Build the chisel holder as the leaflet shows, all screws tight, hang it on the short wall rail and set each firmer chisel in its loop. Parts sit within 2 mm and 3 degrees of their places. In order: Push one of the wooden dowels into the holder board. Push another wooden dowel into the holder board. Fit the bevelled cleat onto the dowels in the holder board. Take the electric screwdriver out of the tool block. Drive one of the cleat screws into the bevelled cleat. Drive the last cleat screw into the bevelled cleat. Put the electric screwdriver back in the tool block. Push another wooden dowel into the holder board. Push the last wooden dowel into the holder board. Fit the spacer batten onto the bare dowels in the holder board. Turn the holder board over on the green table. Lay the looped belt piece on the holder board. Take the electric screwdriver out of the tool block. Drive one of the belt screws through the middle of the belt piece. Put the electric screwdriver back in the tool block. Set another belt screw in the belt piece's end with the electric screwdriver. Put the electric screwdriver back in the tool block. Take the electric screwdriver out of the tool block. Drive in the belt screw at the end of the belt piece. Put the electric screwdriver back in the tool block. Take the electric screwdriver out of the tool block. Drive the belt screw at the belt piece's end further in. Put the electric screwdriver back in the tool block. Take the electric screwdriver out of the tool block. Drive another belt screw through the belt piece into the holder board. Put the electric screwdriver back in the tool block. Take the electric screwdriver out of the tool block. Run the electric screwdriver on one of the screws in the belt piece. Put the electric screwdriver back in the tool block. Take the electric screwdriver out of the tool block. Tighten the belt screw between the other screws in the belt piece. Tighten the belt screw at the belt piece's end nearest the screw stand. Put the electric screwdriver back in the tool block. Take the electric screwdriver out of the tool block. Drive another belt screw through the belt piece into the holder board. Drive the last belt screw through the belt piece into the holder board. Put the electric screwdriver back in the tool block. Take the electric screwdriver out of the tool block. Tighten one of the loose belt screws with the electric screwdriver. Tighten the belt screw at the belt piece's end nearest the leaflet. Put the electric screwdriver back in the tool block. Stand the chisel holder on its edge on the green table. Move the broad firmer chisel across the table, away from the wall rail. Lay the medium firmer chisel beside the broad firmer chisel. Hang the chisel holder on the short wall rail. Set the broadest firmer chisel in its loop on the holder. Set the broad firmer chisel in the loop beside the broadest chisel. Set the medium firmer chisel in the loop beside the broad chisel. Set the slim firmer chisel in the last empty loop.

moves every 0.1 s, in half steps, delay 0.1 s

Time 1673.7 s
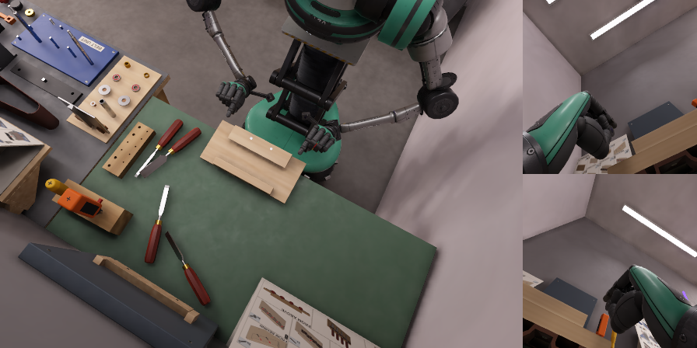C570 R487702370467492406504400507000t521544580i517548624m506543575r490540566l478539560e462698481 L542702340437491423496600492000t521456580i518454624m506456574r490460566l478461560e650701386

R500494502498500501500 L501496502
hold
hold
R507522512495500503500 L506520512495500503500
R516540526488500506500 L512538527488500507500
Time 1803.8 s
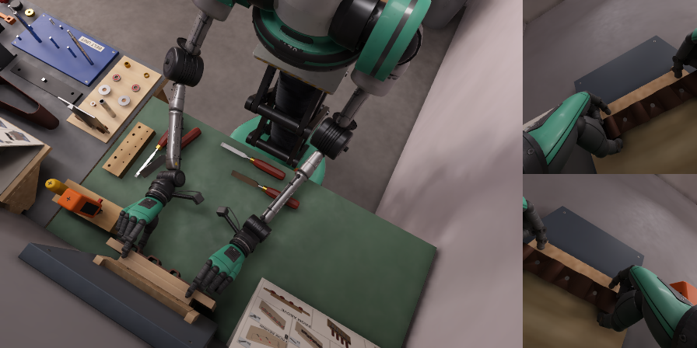C570 R433695269469524408488403479034t515513625i515581625m506544574r490540566l478538560e454687399 L473695247436524427512597522034t515487624i515420625m506456574r490460567l479461560e562695347

R501490502498500501500 L502490500498500501500e510500494
R501486502495500503500 L503486503495500503500e508500494
R501482502493500504500 L503484503493500504500e506500493
R501478502491500504500 L501478504490500506500e506496493
R501476504488500506500 L503476505488500506500e504496491
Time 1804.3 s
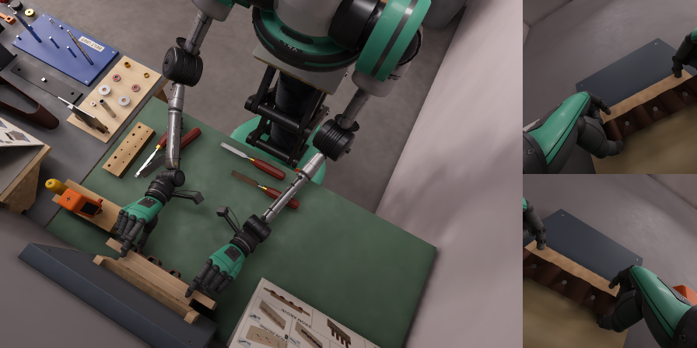C570 R433693269468521408490402481037t515510624i515581625m506544574r490540566l478539560e454687400 L473693247435521427510598519037t515490624i515420625m506456574r490460567l479461560e564695346

R501470502486500507500 L501472504488500507500e502494492
R500468500486500507500 L501470502488500507500t501492500
R502468500486500507500t501510500 L501468502488500507500
R500466502486500507500 L501466502488500507500
R500466500488500506500 L501468502488500506500
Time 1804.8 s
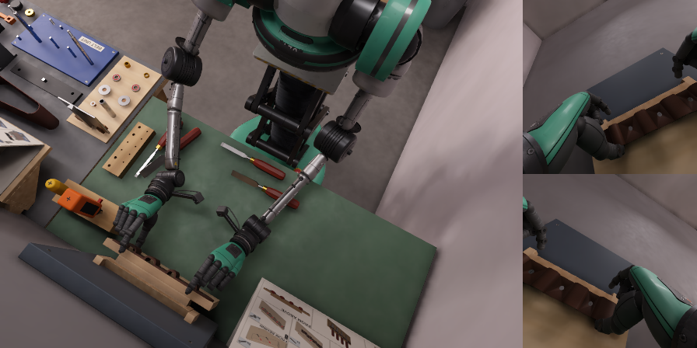C570 R434687270467510406495401491044t515503624i515581625m506544574r490540566l478539560e453686399 L474686248435510425505599509042t514495624i515420625m506456574r490460567l479461560e564694345

R500466500491500504500t500512500 L501468502491500504500
R498464500491500504500 L502468500493500503500
R498464500493500504500 L502470500495502503500
R498464500493500504500 L500472500493502503500t501490500
R498466500 L500472500493502503500t501490500
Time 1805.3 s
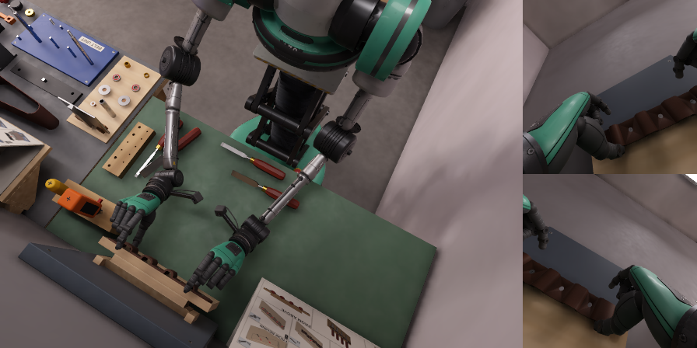C570 R435679271467504406498400497046t515501624i515581625m506544574r490540566l478539560e452685399 L474679249435503424501600503042t514495624i515420625m506456574r490460567l479461560e564694344

R498466500493500503500 L500472500
R497468497t500512500 L500474498t501492500
R497472497t500514500 L500476498t501491500
R497474497 L500478498
R496476493 L497480495
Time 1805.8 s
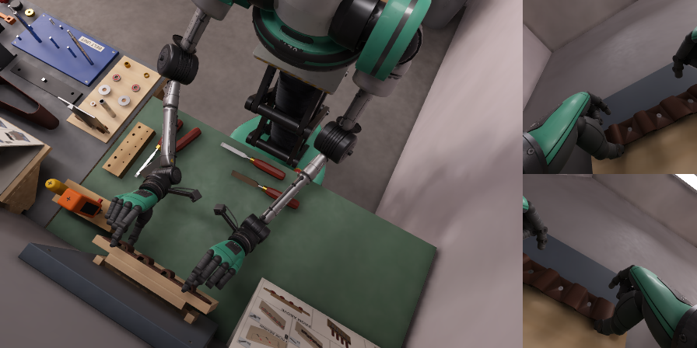C570 R435672271467501406499400499045t515502624i515581625m506544574r490540566l478539560e451685400 L474672249435501424500600501041t514494624i515420625m506456574r490460567l479461560e564694344

R494478490t500511500 L498482491
R492482490 L496484489t501491500
R491488488 L493486488t501493500
R491490488 L493490488t500494500
R491496486t500506500 L493496486
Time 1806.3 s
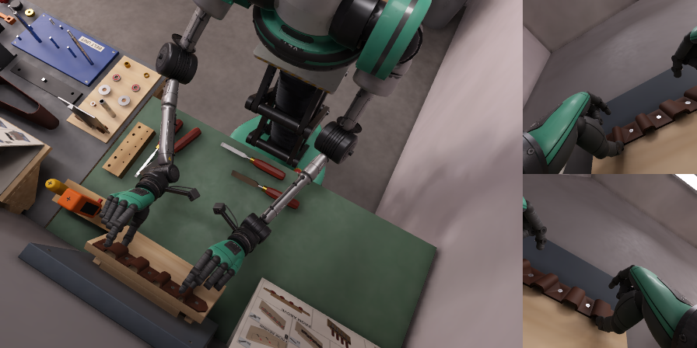C570 R434667270466501406499400499039t515508624i515581625m506544574r490540566l478539560e450684399 L474667248434501425500600501037t515490624i515420625m506456574r490460567l479461560e564693343

R491504486 L493504486
R490514483t500509500 L491512486
R497504493500500500500t500507500i500502500 L499502496500500500500t500493500
hold
L497500495
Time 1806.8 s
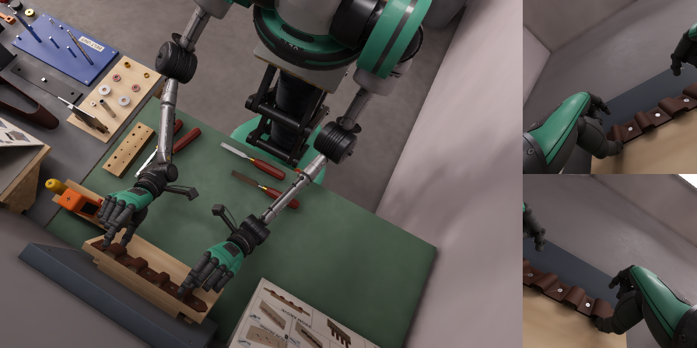C570 R434666270467502406499400498040t515507624i515581625m506544574r490540566l478539560e450683399 L474667248434501425500600501036t515489624i515420625m506456574r490460567l479461560e564692342

Rt500504501 Lt501495500
Lt501496500
hold
hold
hold
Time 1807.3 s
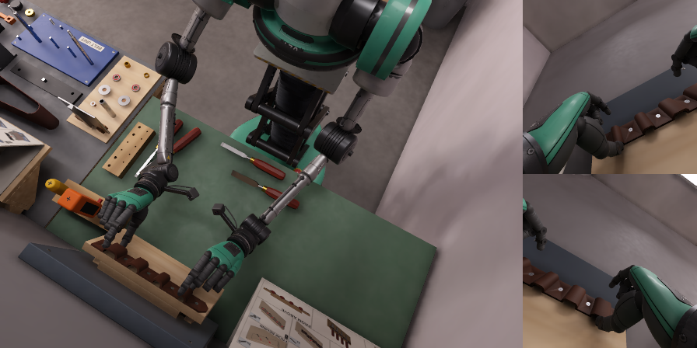C570 R434666270467502406499400498041t515507625i515582625m506544574r490540566l478539560e450684399 L474667248434501425500600501037t515490624i515420625m506456574r490460567l479461560e564693342

hold
Rt500504500
Lt500496500
hold
hold
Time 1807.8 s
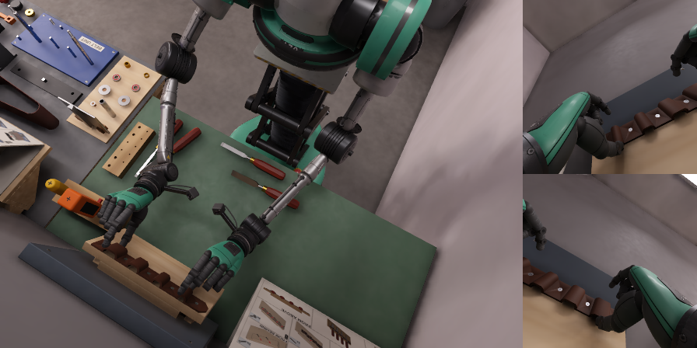C570 R434666270467502406499400498040t515508625i515582625m506544574r490540566l478539560e450684399 L474667248434501425501600501037t515490624i515420625m506456574r490460567l479460560e564693343

R496504493
Lt501494500
Lt501495500
Lt501495500
hold
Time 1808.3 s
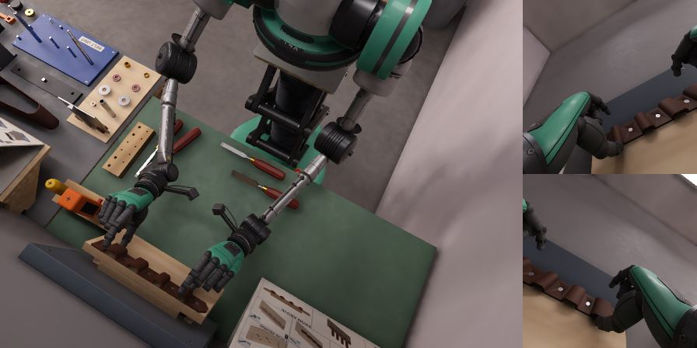C570 R434666270467502406499400498040t515508624i515582625m506544574r490540566l478539560e450684399 L474667247434501425500600501037t515490624i515420625m506456574r490460567l479461560e564693342

hold
hold
hold
hold
hold
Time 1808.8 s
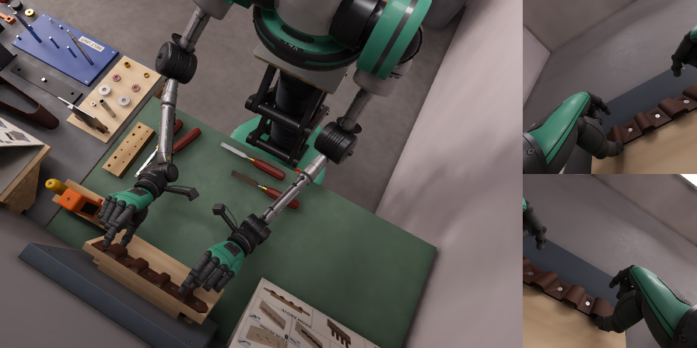C570 R434666270467502406499400498041t515507624i515582625m506544574r490540566l478539560e450684399 L474667248434501425501600501037t514490624i515420625m506456574r490460567l479461560e564693342

Lt501496500
hold
hold
hold
Lt501495500
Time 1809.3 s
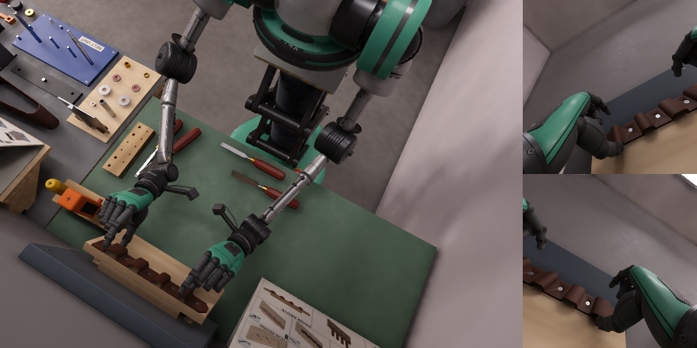C570 R434666270467502406499400498040t515508624i515582625m506544574r490540566l478539560e450684399 L474667248434501425501600501038t514491624i515420625m506456574r490460567l479461560e564693343

Rt500505500 Lt501493500
Rt500506500
hold
Rt500503500 Lt501496500
hold
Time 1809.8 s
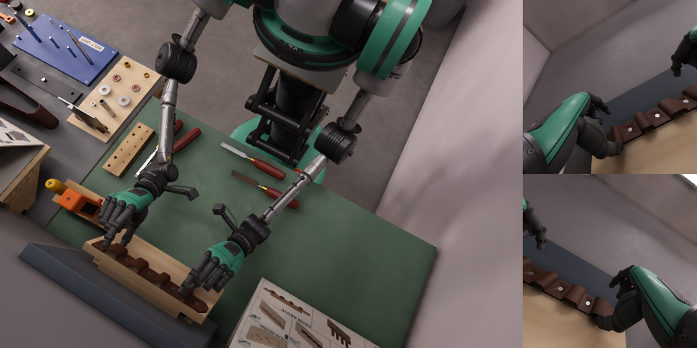C570 R434667270467502406499400498039t515509624i515582625m506544574r490540566l478539560e450684399 L474667248434501425501600501036t515489624i515420625m506456574r490460567l479461560e564693343

hold
hold
hold
hold
hold
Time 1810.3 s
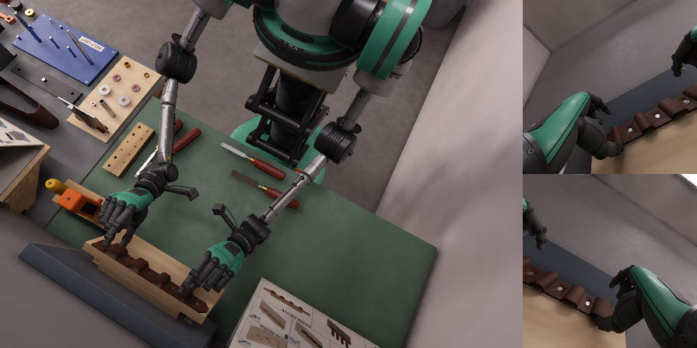C570 R434666270467502406499400498040t515508624i515582625m506544574r490540566l478539560e450684399 L474667248434501425501600501038t514491624i515420625m506456574r490460567l479461560e564693343

Lt501494501
hold
hold
Lt500496500
R496502493
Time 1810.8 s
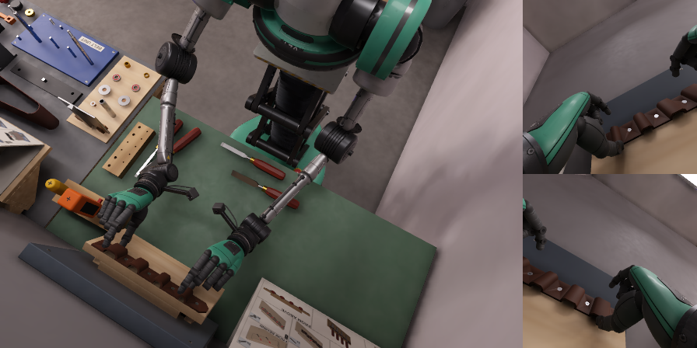C570 R434666270467502406499400498039t515509624i515582625m506544574r490540566l478539560e450684399 L474667248434502425501600501037t516490624i515420625m506456574r490460567l479460560e564693343

R496500493 L492496490
R496498493 L492494490
R496496493 L494492490
R497496493 L496492491
R496498491t501507500 L496496493t501492500
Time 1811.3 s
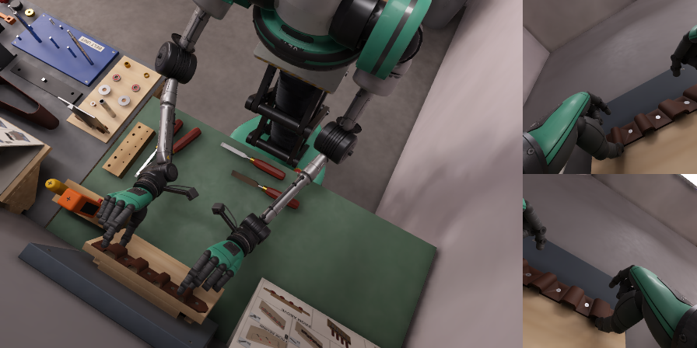C570 R434665270467502406499400498043t514505624i515582625m506544574r490540566l478539560e450683399 L474666248434501425501600501040t514493624i515420625m506456574r490460567l479461560e564693343

R497498493t501509500 L496496493
Lt501491500
R496498493t500507500 Lt501493500
Rt500507500
hold
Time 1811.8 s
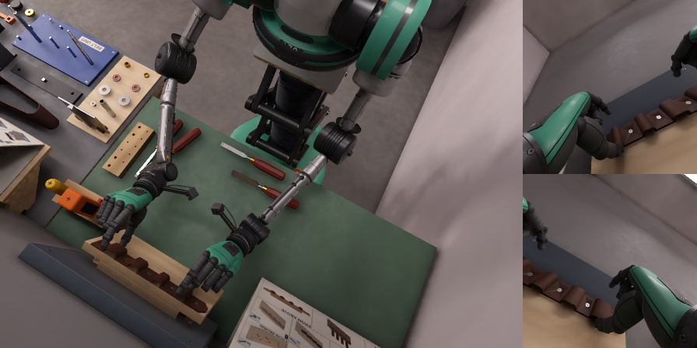C570 R434665270467503406499400498043t515505624i515582625m506544574r490540566l478539560e449684399 L473665248434501424501600501039t514492624i515420625m506456574r490460567l479461560e564693342

Rt500508500 Lt502493500
Rt500508500
hold
Lt501493501
hold
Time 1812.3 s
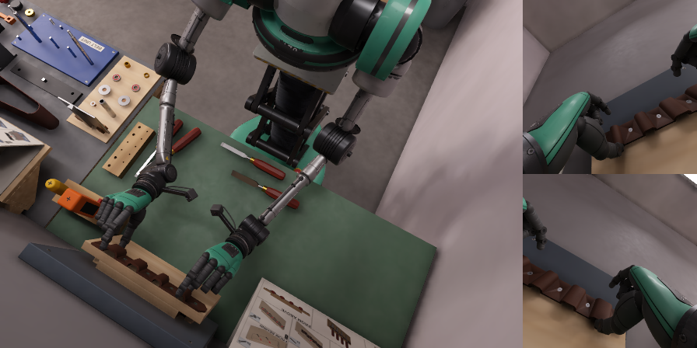C570 R434665269467502406499400498045t515503624i515582625m506544574r490540566l478539560e450683399 L473666247435501424501600501039t514492624i515420625m506456574r490460567l479461560e563692342

Rt500510500
Rt500508500 Lt501494500
Rt500506500
Rt500506500
R500494500 L500496500
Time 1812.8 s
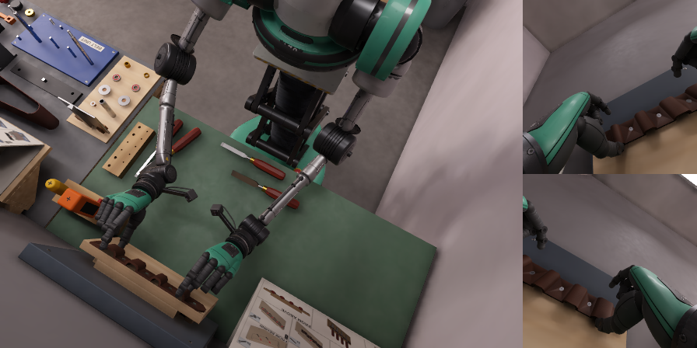C570 R434665269467502406499400498043t515505624i515582625m506544574r490540566l478539560e450683398 L473665247434501424500600501039t515492625i515420625m506456574r490460567l479460560e563692342

R502492500 L502494500t500494500
R501490502 L500492500
L500492498
hold
hold
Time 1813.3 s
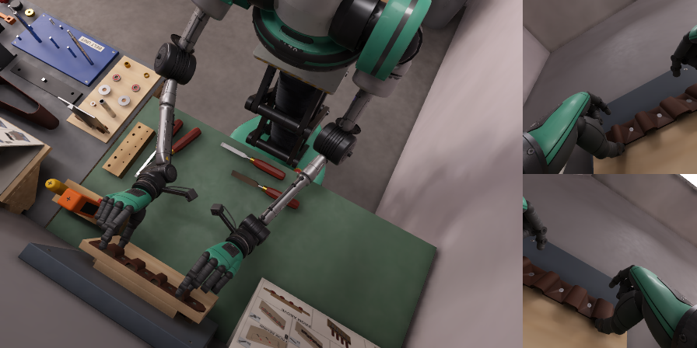C570 R434664269466501406500400499043t515505624i515582625m506544574r490540566l478539560e450683398 L473664247434501425500600501040t515493624i515420625m506456574r490460567l479460560e563692342

hold
R500496500t500508500 L500498500t500492500
Rt501509500 Lt500491500
Rt501510500 Lt500490499
Rt501511500 Lt500489499
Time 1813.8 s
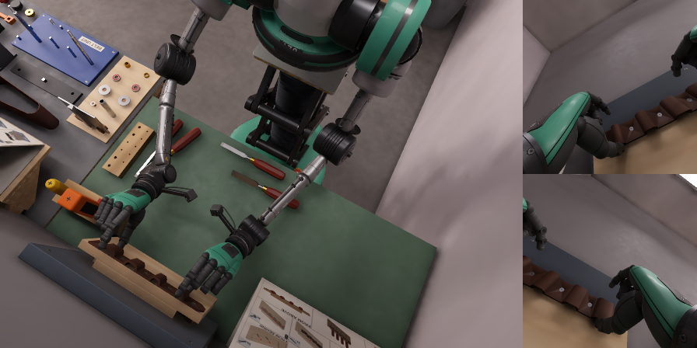C570 R434664269467501406500400499043t515505624i515582625m506544574r490540566l478539560e449683398 L473664247434501425500600501039t515492625i515420625m506456574r490460567l479461560e563692342

Rt500511500
Rt500511500 Lt500490500
Rt500511500
Rt500511500 Lt500491500
Rt500506500 Lt500496500
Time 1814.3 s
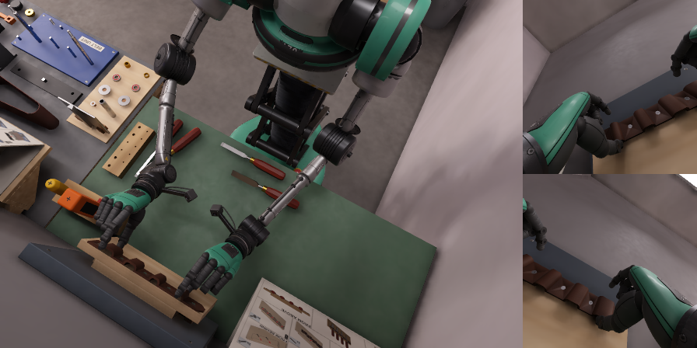C570 R434664269466501406499400499039t515509625i515582625m506544574r490540566l478539560e449683398 L473664247434501425500600501034t515487624i515420625m506456574r490460567l479461560e563692342

Rt500502500 Lt500500499
Lt500500499
Lt500499500
Rt500505499
hold
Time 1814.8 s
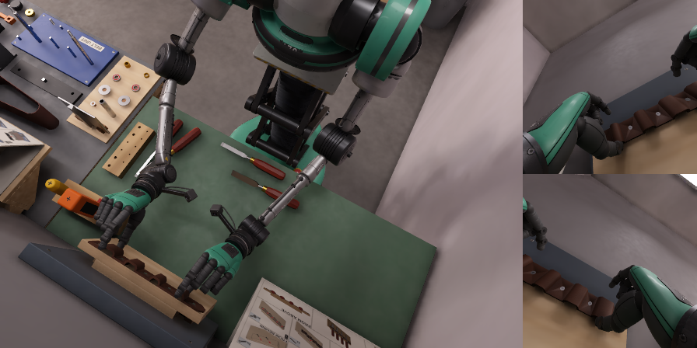C570 R434664269467501406499400499041t515507625i515582625m506544574r490540566l478539560e449683398 L473664247434501425500600501037t515490624i515420625m506456574r490460567l479460560e563692342

Rt500505500
hold
Lt500495500
hold
Rt500507500
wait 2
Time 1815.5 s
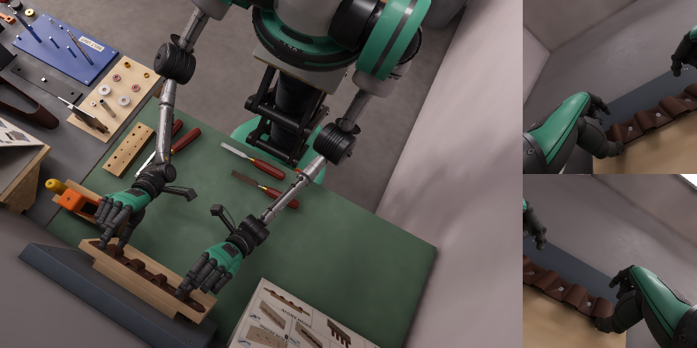C570 R434664269467501406499400499043t515505624i515582625m506544574r490540566l478539560e449683398 L473664247434501425500600501038t515491624i515420625m506456574r490460567l479460560e563692342

R500498500
hold
hold
hold
hold
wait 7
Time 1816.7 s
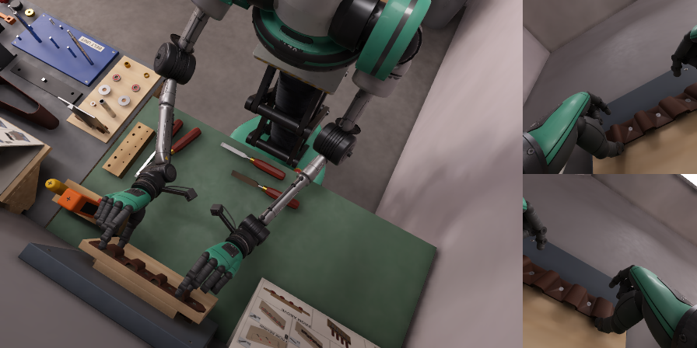C570 R434664269467502406499400499043t515506624i515582625m506544574r490540566l478539560e449683399 L473664247434501425500600501038t515491624i515420625m506456574r490460567l479460560e563692342

hold
hold
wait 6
R499500496 L499502498
R499506496 L499506496
R497510493 L497510493
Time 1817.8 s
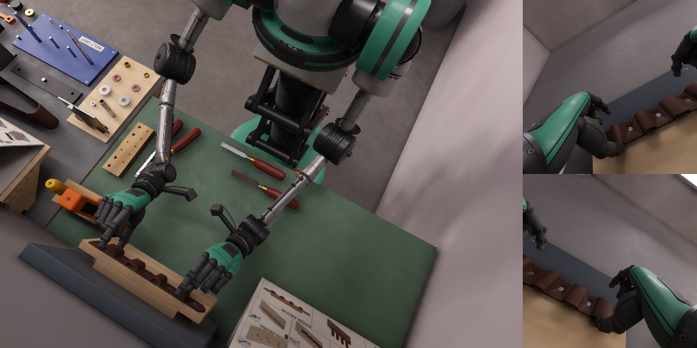C570 R434664269467502406499400499043t515505624i515582625m506544574r490540566l478539560e449683398 L473665247434501425500600501038t515491624i515420625m506456574r490460567l479460560e563692342

R497512493 L497512493
R495518495 L497520493
R496522493t500505500 L496524493
R497522495t500506500 L497522495
R500518500 L500518500
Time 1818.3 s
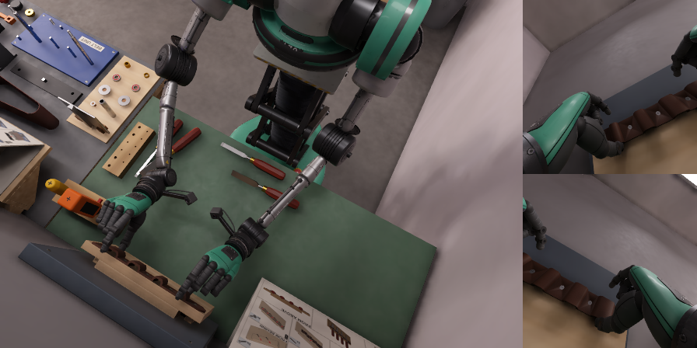C570 R433669267467502406499400499043t515506624i515582625m506544574r490540566l478539560e450682396 L472669245434501424500600501038t514491624i515420625m506456574r490460567l479460560e562691341

R500520502 L500518500
R500518500 L500516500
R500516500 L500516498
R500514500 L500516500
R502516500 L500516500
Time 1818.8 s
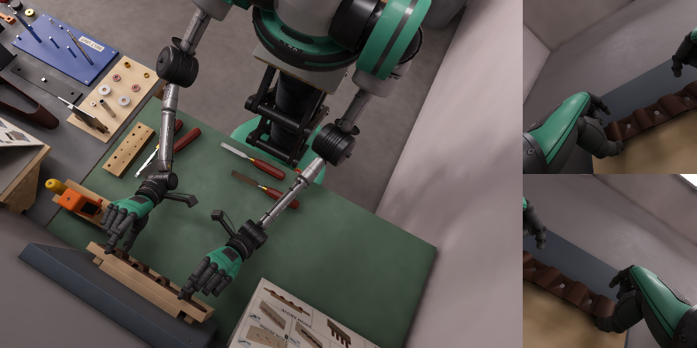C570 R433674267467501406499400499041t515507624i515582625m506544574r490540566l478539560e452682395 L472674245434501425500600501037t515490624i515420625m506456574r490460567l479460560e562691341

R502516500 L498514500
Rt500502500 L500508500
R500504500 L500504500t500499500
hold
hold
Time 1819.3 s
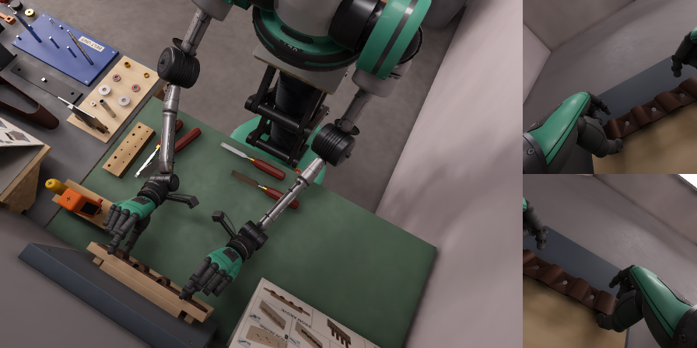C570 R433677267467501406500400499037t515512624i515582625m506544574r490540566l478539560e452682394 L473677245434500425500600500034t515487624i515420625m506456574r490460567l479460560e562690340

hold
Le505498495
Le516496485
Le522492476
Le524488475
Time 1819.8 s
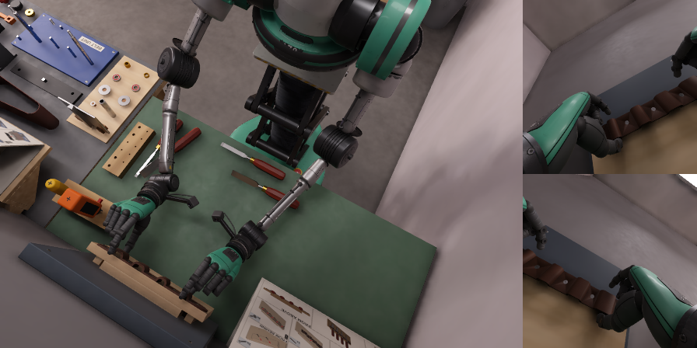C570 R433677267467501406500400499037t515512624i515582625m506544574r490540566l478539560e452682394 L472677245434501425500600501033t515486624i515420625m506456574r490460567l479460560e563690339

L500498500e522486474
Le521484472
Le519482472
Le519480472
Le516476473
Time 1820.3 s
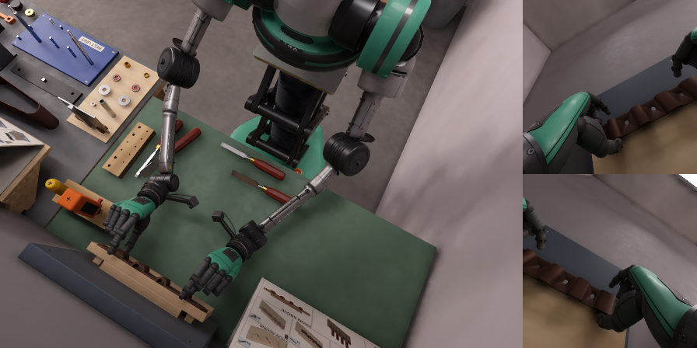C570 R433677267467501406500400499037t515512624i515582625m506544574r490540566l478539560e452682394 L472677245434500425500600501033t515487624i515420625m506456574r490460567l479461560e569686332

Le515474473
R500500502 L500502500e509478478
R501506502 L500506502e505490489
R504508507 L502508509e508502500
R510506519 L510506521
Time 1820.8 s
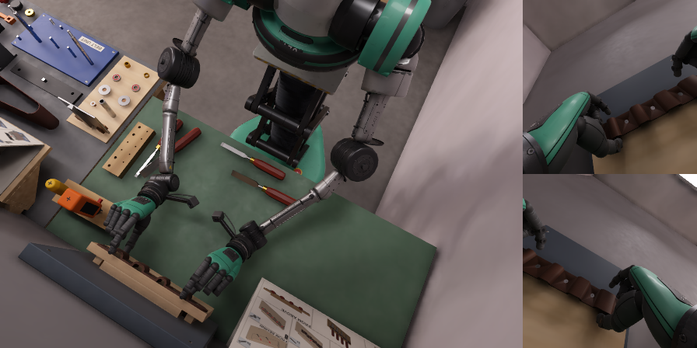C570 R433678268467501406500400499037t515512624i515582625m506544574r490540566l478539560e452683395 L473678246434500425500600501033t515486624i515420625m506456574r490460567l479460560e572681326

R519500535 L521500536
R531494554 L531490554
R530488564505502497500 L539484560505498497500
R516484563516508491500 L544482549517492490500
R505480559525510489500e515542579 L545482537524488483500e565536546
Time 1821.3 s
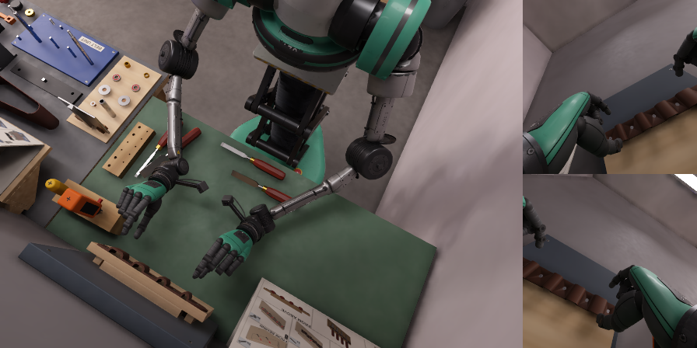C570 R439677279465505406497400496037t515512624i515582625m506544574r490540566l478539560e450689407 L480677257435504424502600504033t515486624i515420625m506456574r490460567l479460560e584688330

R503482556527510488500e531544571 L544480533525486481500e550536551
R502482554527512488500e542540559 L546478531525486481500
R502480554527512488500e536532547 L544480531524486483500
R500476553527512488500e511512540 L544478531524486483500
R498480551529512488500e480494534 L543482528525486481500
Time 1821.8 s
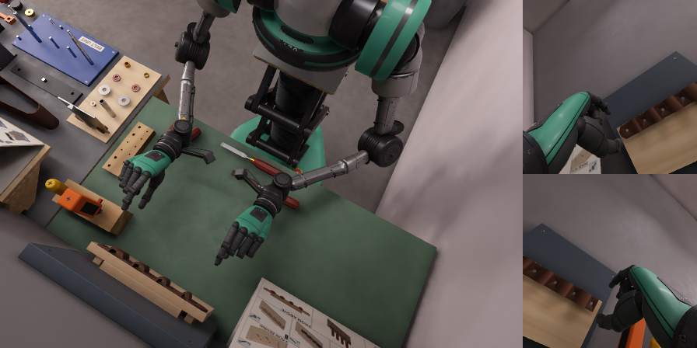C570 R439673294459532415484405472037t515512624i515582625m506544574r490540566l479539560e457699424 L492673265448532421516595528033t515486624i515420625m506456574r490460567l479460560e597697343

R499488541525508489500e470486524 L533486524522490483500e526490494
R501498521515504495500 L517496514513494489500
hold
R500500498
hold
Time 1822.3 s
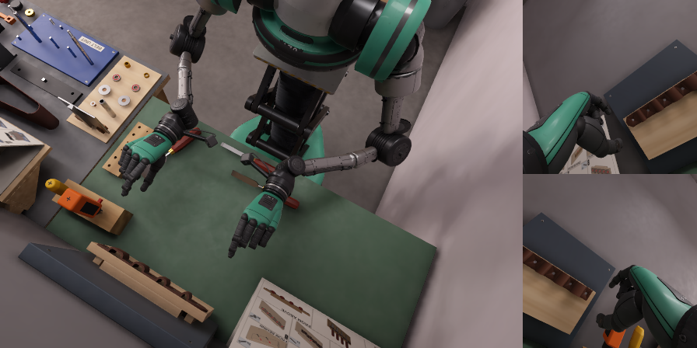C570 R439671301457546422477411460037t515512624i515582625m506544574r490540566l479539560e453697429 L498671269457547423523588541033t515486624i515420625m506456574r490460567l479460560e602696343

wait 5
R502500500
hold
hold
hold
Lt500501500i500499500
Lt500506501i501493501m499500509
Lt500514501i504485501m498492529
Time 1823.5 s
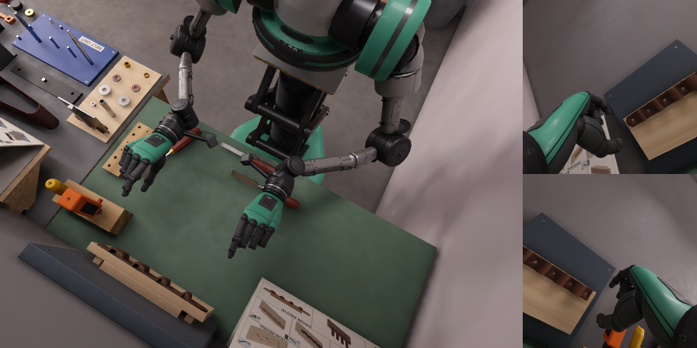C570 R439672301457546422478411460037t515512624i515582625m506544574r490540566l479539560e453698429 L498671269457547423523588541033t515486624i515420625m506456574r490460567l479460560e602696343

Lt500521500i507479500m499464546
Lt500519498m500442538
Li505490498m501455518
Li502496499m502473502
Lm501488499
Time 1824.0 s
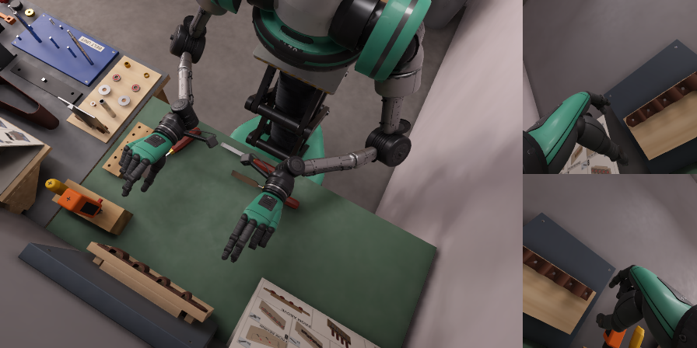C570 R439672301457546422478411460037t515512624i515582625m506544574r490540566l479539560e453698429 L498671269457547423523588541095t515511623i523396625m505405626r490460567l479460560e602696343

Lm501493500
hold
hold
L500498500
L498490500497502503500
L498476501492506508500
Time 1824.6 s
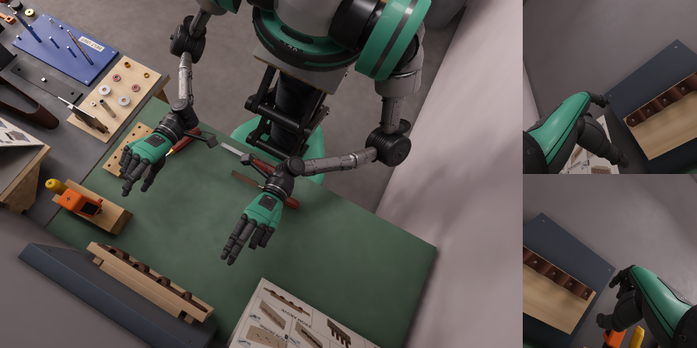C570 R439672301457546422478411460037t515512624i515582625m506544574r490540566l479539560e453698429 L498671269457546423523589540096t515512623i524394624m506393625r490460567l479460560e602696343

L498462501489512512500e513490489
L495450505484518515500e519482482
L492440508482524516500e521480480
L490436516480530516500e523478481
L490436524478536513500e528474478
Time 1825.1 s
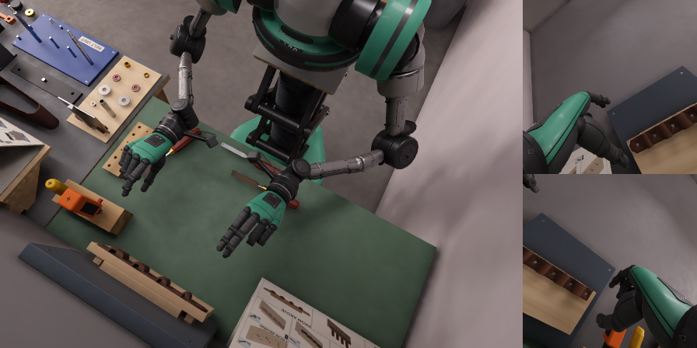C570 R439671301457546422478411460037t515512624i515582625m506544574r490540566l479539560e453697429 L496658270441531426517595526096t515512623i524394624m506394625r490460567l479460560e605693340

L488442534479542510500e530470478
L489452540485546501500e532468477
L490468543490548491500e534464477
L495488540496548481500e536460479
L501508533503544470500e535458481
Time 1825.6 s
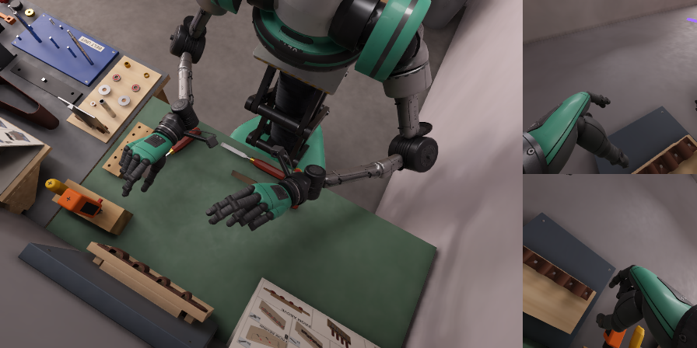C570 R439672301457546422478411460037t515512624i515582625m506544574r490540566l479539560e453698429 L492646281416521451521598505096t515512623i524394624m506394625r490460567l479460560e613684333

L511524523511536460500e535456483
L525538508519524453500e537454484
L540548487524510448500e536452488
L553550473529496447500e535452490
L567546458528482449500
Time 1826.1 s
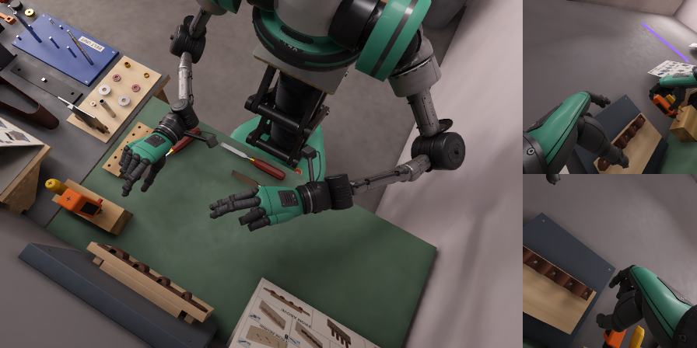C570 R439672301457546422478411460037t515512624i515582625m506544574r490540566l479539560e453698429 L498657284423559476558581510096t515512623i524394624m506394625r490460567l479460560e623673329

L578538446529470453500
L586526438528460459500
L589516436523452464500
L590506439518450473500e526460502
L585496444515450481500e522462501
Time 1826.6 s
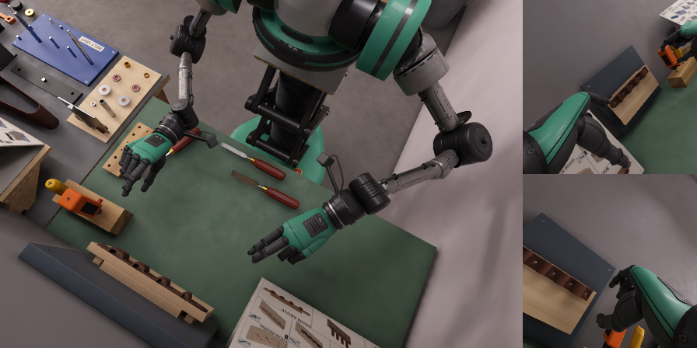C570 R439672301457546422478411460037t515512624i515582625m506544574r490540566l479539560e453698429 L521666269459588475573548549096t515512623i524394624m506394625r490460567l479460560e631661328

L577490452509454486500
L566486462507460489500
L551486473504468493500
L535490481501478496500
L519494490500488498500
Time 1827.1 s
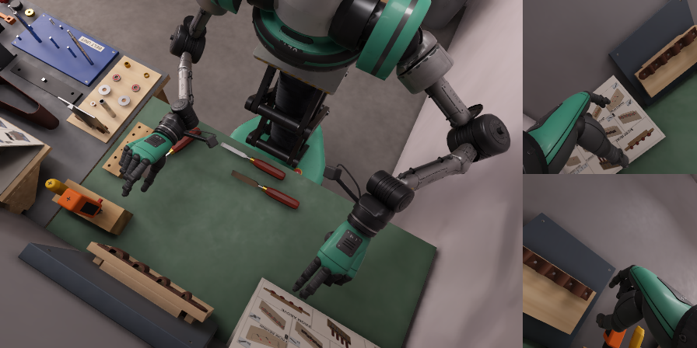C570 R439671301457546422478411460037t515512624i515582625m506544574r490540566l479539560e453698429 L539663258478593470554537575096t515512623i524394624m506394625r490460567l479460560e635654329

hold
hold
hold
R500490500e521504499 L500492502498500500500e500494502
R501474502e550504497 L500476502e497488503
R501458502e569494493 L501456502e493482504
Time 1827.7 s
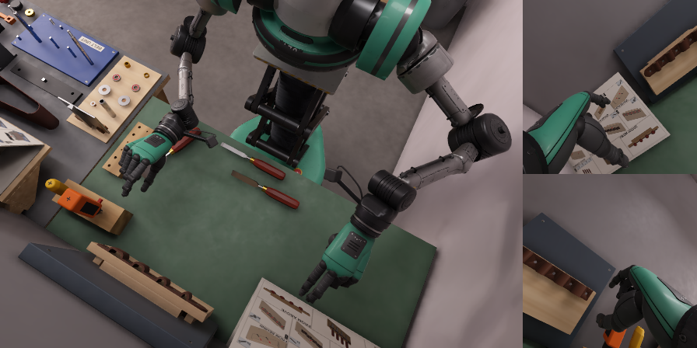C570 R439671301457546422478411460037t515512624i515582625m506544574r490540566l479539560e454698429 L541663257479593469552537577096t515512623i524394624m506394625r490460567l479460560e635653329

R501448502e570482490 L501446502e489478504
R500446502e562472488 L500446502e487476503
R498454501e553468492 L498454500500500500500e489474504
R498460500e549466493 L498460500e490472506
R500464500e549464493 L500464500e490474506
